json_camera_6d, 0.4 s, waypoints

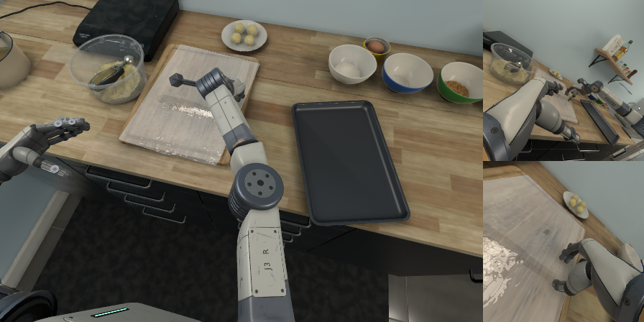R -46 -167 759, 1 45 89, 25 -86 44, 45, tips 15 16 125, 24 76 125, 6 76 125, -10 40 65, -22 39 59. L -359 -29 532, 98 11 15, -5 94 -33, 96, tips 15 12 123, 21 -106 124, 4 -106 125, -13 -107 122, -28 -104 102. Camera 1556, 0 -44 -90
{"right": {"position": [-0.046, -0.167, 0.759], "rotation": [-0.967, -0.224, 0.121, 0.254, -0.863, 0.436], "gripper": 0.045, "thumb": [0.015, 0.016, 0.125], "index": [0.024, 0.076, 0.125], "middle": [0.006, 0.076, 0.125], "ring": [-0.010, 0.040, 0.065], "little": [-0.022, 0.039, 0.059]}, "left": {"position": [-0.359, -0.029, 0.532], "rotation": [0.182, -0.317, -0.931, -0.053, 0.942, -0.331], "gripper": 0.096, "thumb": [0.015, 0.012, 0.123], "index": [0.021, -0.106, 0.124], "middle": [0.004, -0.106, 0.125], "ring": [-0.013, -0.107, 0.122], "little": [-0.028, -0.104, 0.102]}}

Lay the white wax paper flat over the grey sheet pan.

{"right": {"position": [-0.046, -0.164, 0.768], "rotation": [-0.967, -0.225, 0.120, 0.255, -0.867, 0.428], "gripper": 0.052, "thumb": [0.015, 0.014, 0.124], "index": [0.024, 0.080, 0.125], "middle": [0.006, 0.081, 0.125], "ring": [-0.010, 0.041, 0.066], "little": [-0.021, 0.039, 0.059]}, "left": {"position": [-0.359, -0.029, 0.532], "rotation": [0.181, -0.317, -0.931, -0.053, 0.942, -0.331], "gripper": 0.096, "thumb": [0.015, 0.012, 0.123], "index": [0.021, -0.106, 0.124], "middle": [0.004, -0.106, 0.125], "ring": [-0.013, -0.107, 0.122], "little": [-0.028, -0.104, 0.102]}}
